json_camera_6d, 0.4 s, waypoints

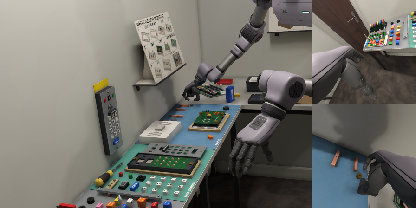R 214 -17 2208, 11 95 29, -72 -13 68, 15, tips 15 26 108, 23 67 110, 5 44 74, -11 40 66, -27 38 59. L 257 159 1005, 11 95 30, 93 -21 31, 96, tips 15 12 123, 26 -105 124, 5 -106 125, -16 -106 122, -40 -102 103. Base. Camera 706, -11 -95 -30
{"right": {"position": [0.214, -0.017, 2.208], "rotation": [-0.686, 0.287, -0.669, -0.719, -0.128, 0.683], "gripper": 0.015, "thumb": [0.015, 0.026, 0.108], "index": [0.023, 0.067, 0.110], "middle": [0.005, 0.044, 0.074], "ring": [-0.011, 0.040, 0.066], "little": [-0.027, 0.038, 0.059]}, "left": {"position": [0.257, 0.159, 1.005], "rotation": [-0.361, -0.244, 0.900, 0.926, -0.210, 0.315], "gripper": 0.096, "thumb": [0.015, 0.012, 0.123], "index": [0.026, -0.105, 0.124], "middle": [0.005, -0.106, 0.125], "ring": [-0.016, -0.106, 0.122], "little": [-0.040, -0.102, 0.103]}, "base": [0.000, 0.000, 0.000]}

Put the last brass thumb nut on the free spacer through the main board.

{"right": {"position": [0.214, 0.013, 2.222], "rotation": [-0.704, 0.290, -0.649, -0.702, -0.141, 0.698], "gripper": 0.015, "thumb": [0.015, 0.025, 0.109], "index": [0.023, 0.067, 0.109], "middle": [0.005, 0.044, 0.074], "ring": [-0.011, 0.040, 0.066], "little": [-0.027, 0.038, 0.059]}, "left": {"position": [0.257, 0.159, 1.005], "rotation": [-0.361, -0.244, 0.900, 0.926, -0.210, 0.315], "gripper": 0.096, "thumb": [0.015, 0.012, 0.123], "index": [0.026, -0.105, 0.124], "middle": [0.005, -0.106, 0.125], "ring": [-0.016, -0.106, 0.122], "little": [-0.040, -0.102, 0.103]}, "base": [0.000, 0.000, 0.000]}
